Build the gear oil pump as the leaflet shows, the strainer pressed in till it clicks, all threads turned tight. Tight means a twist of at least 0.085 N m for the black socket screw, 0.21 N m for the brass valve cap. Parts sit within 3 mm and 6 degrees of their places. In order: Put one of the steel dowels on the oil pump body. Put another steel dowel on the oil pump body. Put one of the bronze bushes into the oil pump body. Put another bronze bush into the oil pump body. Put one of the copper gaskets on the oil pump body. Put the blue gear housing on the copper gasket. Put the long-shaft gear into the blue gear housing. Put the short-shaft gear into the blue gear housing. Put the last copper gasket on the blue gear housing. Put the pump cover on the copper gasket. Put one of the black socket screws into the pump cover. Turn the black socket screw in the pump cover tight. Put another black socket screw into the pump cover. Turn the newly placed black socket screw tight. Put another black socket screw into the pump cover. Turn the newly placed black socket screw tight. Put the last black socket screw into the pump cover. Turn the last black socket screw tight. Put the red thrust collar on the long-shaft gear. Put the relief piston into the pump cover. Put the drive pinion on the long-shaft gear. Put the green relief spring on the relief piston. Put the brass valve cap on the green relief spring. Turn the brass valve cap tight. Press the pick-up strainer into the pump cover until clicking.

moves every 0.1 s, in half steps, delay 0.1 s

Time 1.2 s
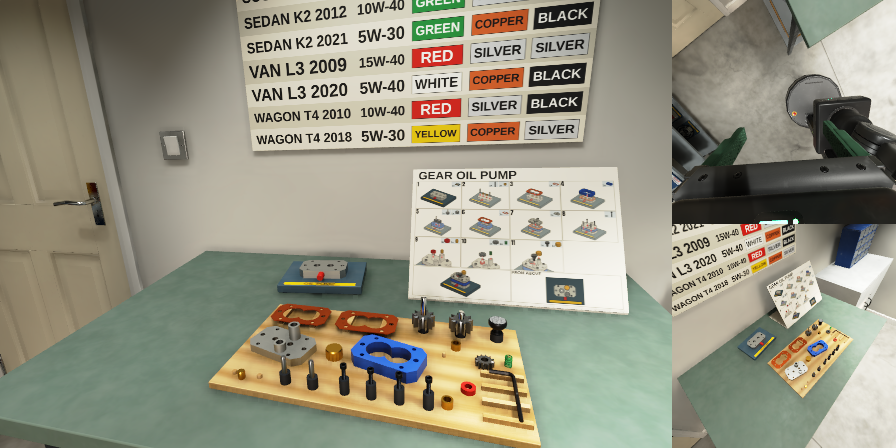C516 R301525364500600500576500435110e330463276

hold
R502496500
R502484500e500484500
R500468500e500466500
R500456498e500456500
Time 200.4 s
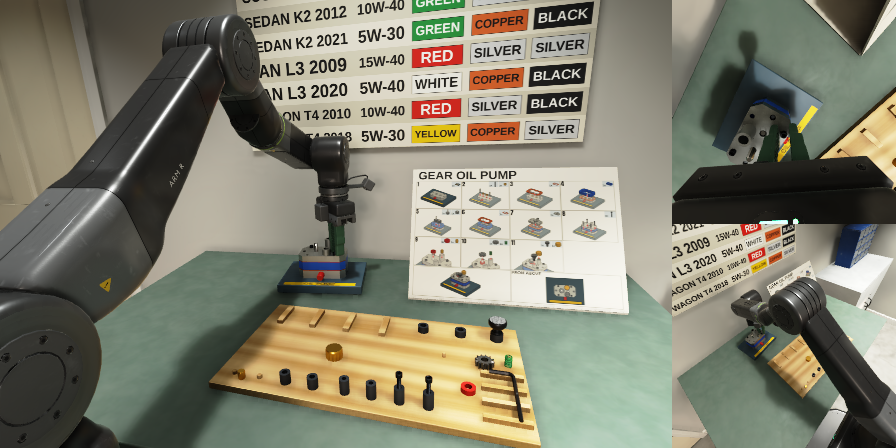C516 R500585468500600500545500411014e461484394

hold
hold
R500498496500508500500
R501498494500550500500
R501498492500594500500
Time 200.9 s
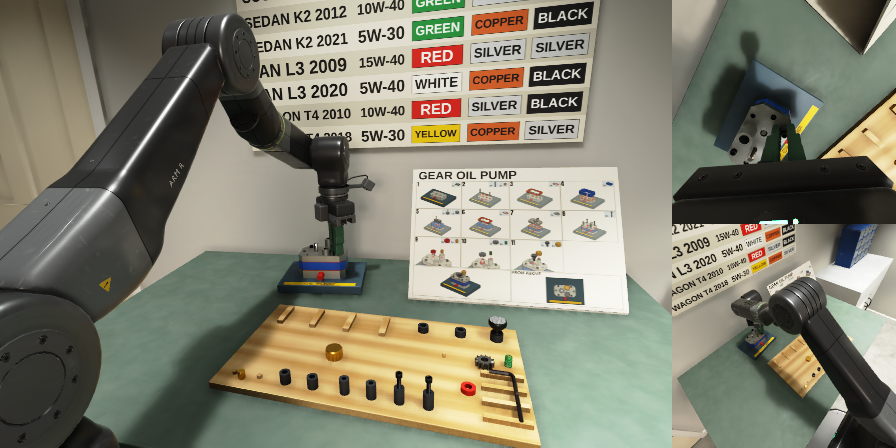C516 R500585468500600501543501410009e461484394

R501498490500614500500
R499498490500618500500
R497498490500620500500
R497498492500620502500
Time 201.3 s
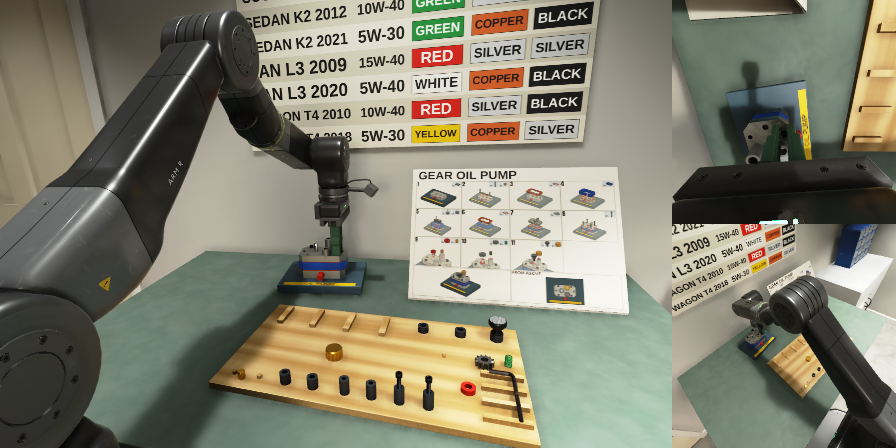C516 R500585467500600501467501406009e461483393

R495498491500620502500
R495498493498612500500
R497498494498570500500
hold
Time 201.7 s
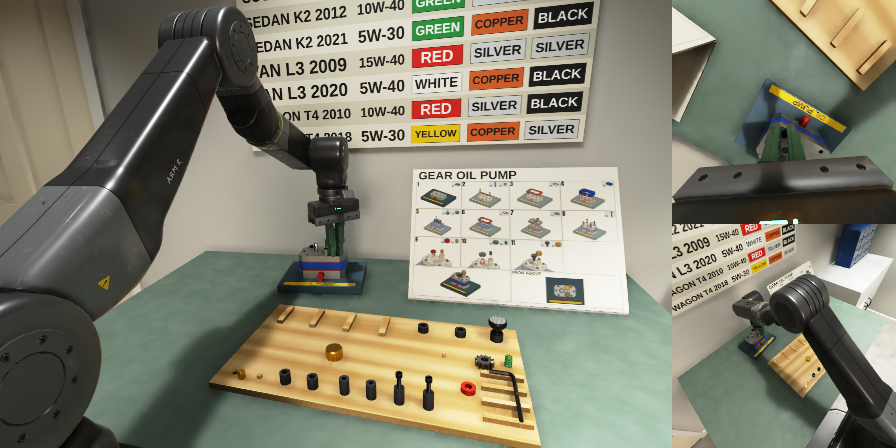C516 R499585466500600500406500465009e461482393

R500498496500504500500
hold
hold
R500498496500498500510
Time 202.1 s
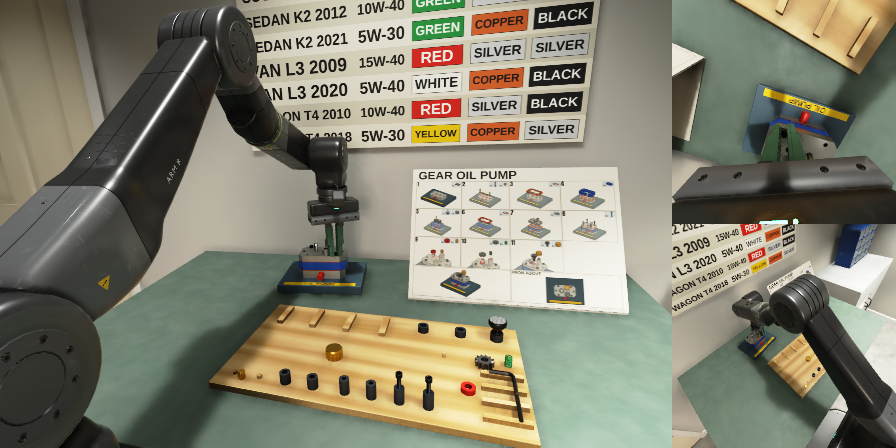C516 R499585466500600500403500476009e461482393

R500498496500498500506
hold
hold
R500500500500492500500
R502500500500450500500
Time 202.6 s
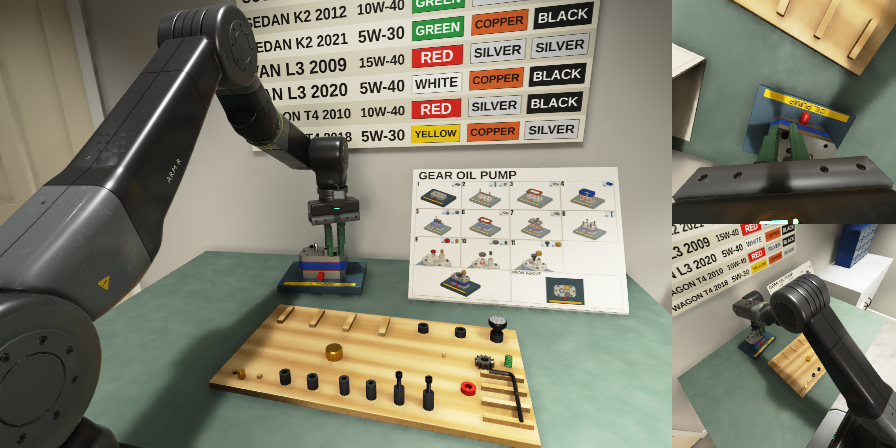C516 R499585465500600500403500476015e461482393

R504498500500406500500
R504498502500384500500
R504498504500380500500
R502498504500380500500
